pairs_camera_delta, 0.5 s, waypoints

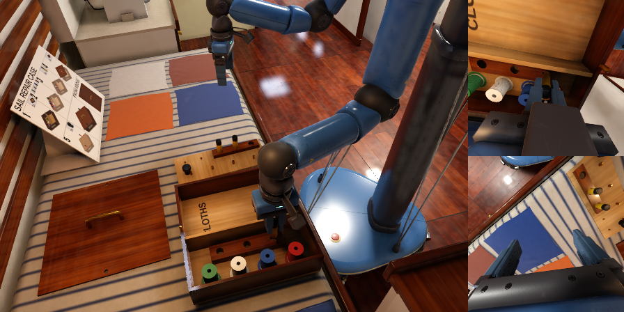R -27 -275 1065, 7 71 70, -21 70 -69, 94. L 97 168 777, 7 71 70, 97 -21 12, 17. Base. Camera 1484, -7 -71 -70

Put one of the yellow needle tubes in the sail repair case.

R: position x=+0 y=+0 z=+0 | L: position x=+1 y=+8 z=+8 grip=-3 | base forward=+0 left=+0 turn_left=+0.0
